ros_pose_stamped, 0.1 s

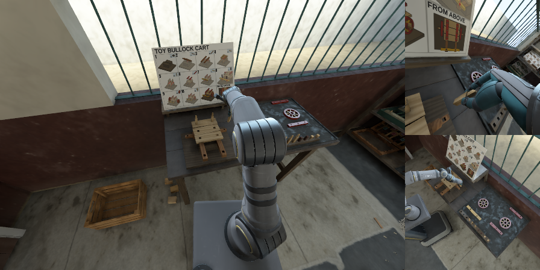R 583 -21 957, 14 14 -98, 63 -77 -2, 3, tips 15 26 104, 19 45 106, 5 38 52. Base. Camera 17 157 1448, 65 -2 -76, -3 -100 0
pose: {position: {x: 0.5830, y: -0.0214, z: 0.9567}, orientation: {x: -0.937, y: -0.335, z: -0.091, w: 0.044}}
gripper: {position: 0.0028}
thumb: {thumb_x: 0.0154, thumb_y: 0.0258, thumb_z: 0.1044}
index: {index_x: 0.0190, index_y: 0.0446, index_z: 0.1056}
middle: {middle_x: 0.0055, middle_y: 0.0379, middle_z: 0.0524}
base: {forward: 0.0000, left: 0.0000, turn_left: 0.000}

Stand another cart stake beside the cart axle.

pose: {position: {x: 0.5697, y: 0.0314, z: 0.9604}, orientation: {x: -0.964, y: -0.243, z: -0.097, w: 0.038}}
gripper: {position: 0.0003}
thumb: {thumb_x: 0.0188, thumb_y: 0.0402, thumb_z: 0.1001}
index: {index_x: 0.0165, index_y: 0.0312, index_z: 0.0997}
middle: {middle_x: 0.0055, middle_y: 0.0379, middle_z: 0.0523}
base: {forward: 0.0000, left: 0.0002, turn_left: 0.000}
